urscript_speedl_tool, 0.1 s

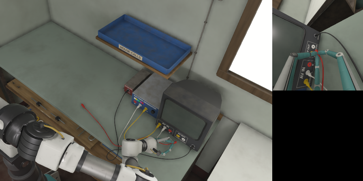R 297 1236 733, 82 44 37, -44 89 -10, 4, tips 0 -8 198, 8 2 198, -8 2 198. Base. Camera 1283, 6 74 67, 100 -8 0

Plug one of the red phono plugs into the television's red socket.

speedl(in_tool([-0.034, 0.008, -0.008, -0.02, -0.48, -0.01]), a=5)
rq_move(255)
set_thumb([0.000, 0.000, 0.000])
set_index([0.000, 0.000, 0.000])
set_middle([0.000, 0.000, 0.000])
set_base([0.000, 0.000, 0.00])
